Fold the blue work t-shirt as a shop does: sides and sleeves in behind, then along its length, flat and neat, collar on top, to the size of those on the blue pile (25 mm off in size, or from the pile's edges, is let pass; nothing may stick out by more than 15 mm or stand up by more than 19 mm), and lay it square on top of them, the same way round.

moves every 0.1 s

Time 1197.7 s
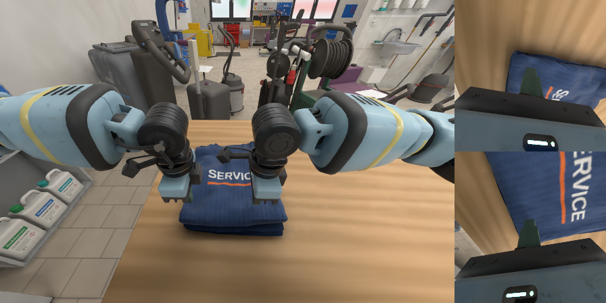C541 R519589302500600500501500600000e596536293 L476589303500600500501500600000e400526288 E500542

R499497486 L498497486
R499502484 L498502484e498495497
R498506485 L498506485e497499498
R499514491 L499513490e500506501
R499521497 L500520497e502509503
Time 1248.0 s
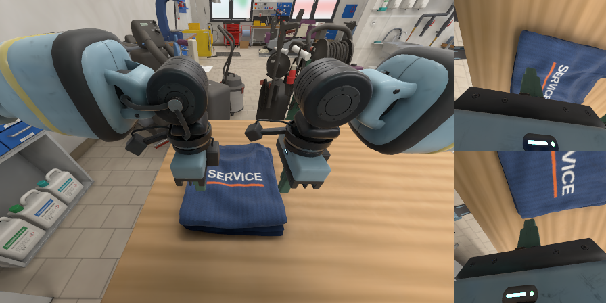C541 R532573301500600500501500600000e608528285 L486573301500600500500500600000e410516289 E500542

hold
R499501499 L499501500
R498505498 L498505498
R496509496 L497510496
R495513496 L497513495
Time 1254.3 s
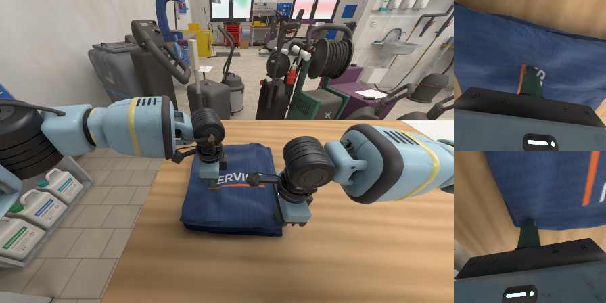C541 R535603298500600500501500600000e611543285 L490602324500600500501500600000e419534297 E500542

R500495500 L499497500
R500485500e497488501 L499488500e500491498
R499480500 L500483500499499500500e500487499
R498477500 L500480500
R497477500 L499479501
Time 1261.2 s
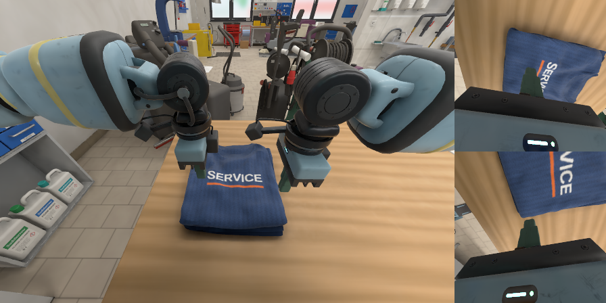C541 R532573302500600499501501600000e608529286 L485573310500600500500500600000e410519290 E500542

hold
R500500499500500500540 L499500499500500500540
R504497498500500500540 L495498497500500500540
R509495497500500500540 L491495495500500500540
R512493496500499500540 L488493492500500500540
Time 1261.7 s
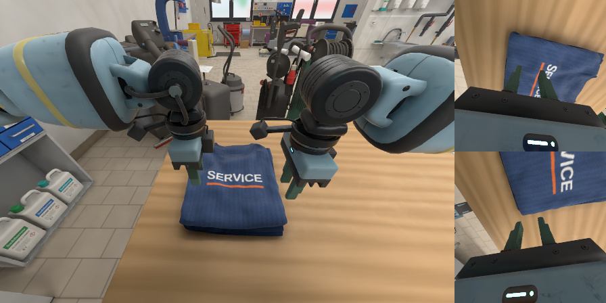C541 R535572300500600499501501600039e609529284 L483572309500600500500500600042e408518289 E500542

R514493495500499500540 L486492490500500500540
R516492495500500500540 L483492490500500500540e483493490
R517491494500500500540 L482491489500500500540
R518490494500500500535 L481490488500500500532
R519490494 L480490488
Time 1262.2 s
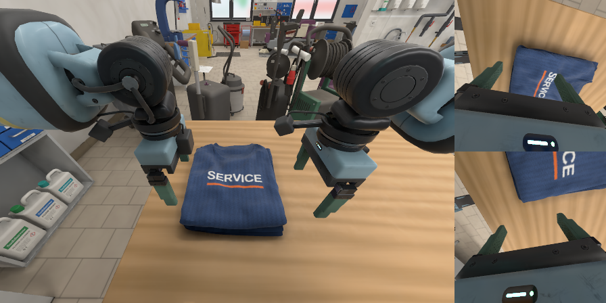C541 R544568298500600500500500600110e617528279 L473568303500600500500500600110e399516284 E500542

R520490493 L480490488
R519490493 L480490488500500501500
R518491494 L481490488
R518491494 L481491489
R517491495 L483492490
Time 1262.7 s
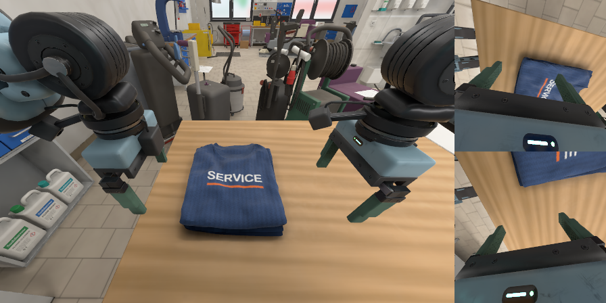C541 R554562294500600500500500600110e625528271 L463562296500600500500500600110e389515277 E500542

R515492495 L484492490
R513494496 L486493491
R510495497e508497490 L489495494
R506497498 L494497496
hold
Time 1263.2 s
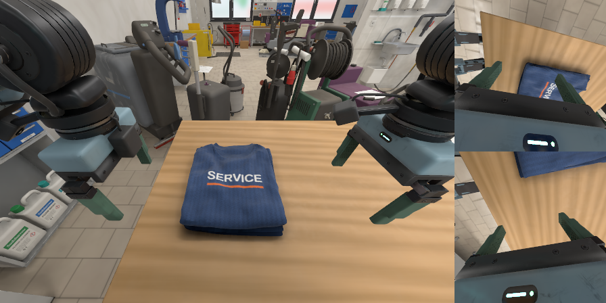C541 R560560293500600499500501600110e629527266 L457560293500600500500500600110e383516272 E500542

hold
hold
hold
hold
hold
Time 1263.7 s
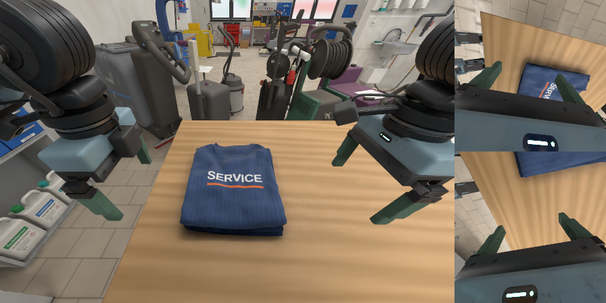C541 R560560292500600499500501600110e629527266 L457560293500600500500500600110e383515272 E500542

hold
hold
hold
hold
hold
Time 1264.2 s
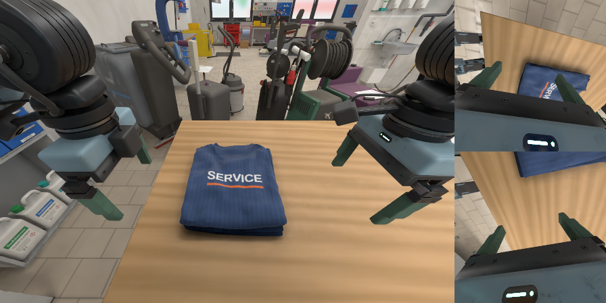C541 R560560292500600499500501600110e629527266 L457560293500600500500500600110e383515272 E500542

done
